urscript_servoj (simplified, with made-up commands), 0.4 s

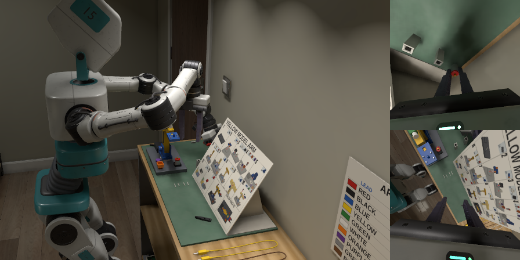R joints 119 44 -96 101 -67 99 3, 430 -200 1074, -1 0 -100, 82 -57 0, 52. L joints 86 11 -104 57 95 -45 1, 662 -10 839, 35 -36 -87, 71 70 -1, 23. Torso joints 342. Base. Camera 29 -1506 1706, 28 87 -40, 96 -29 3
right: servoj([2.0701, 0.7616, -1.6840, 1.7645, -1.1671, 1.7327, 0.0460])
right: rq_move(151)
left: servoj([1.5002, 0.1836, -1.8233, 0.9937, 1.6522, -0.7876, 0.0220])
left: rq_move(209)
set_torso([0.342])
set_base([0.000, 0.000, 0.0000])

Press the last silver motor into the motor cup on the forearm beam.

right: servoj([2.0715, 0.7607, -1.6834, 1.7630, -1.1659, 1.7342, 0.0458])
left: servoj([1.6458, 0.2965, -1.8027, 1.2048, 1.7139, -0.9065, 0.0190])
left: rq_move(232)
set_base([0.000, 0.000, -0.0001])
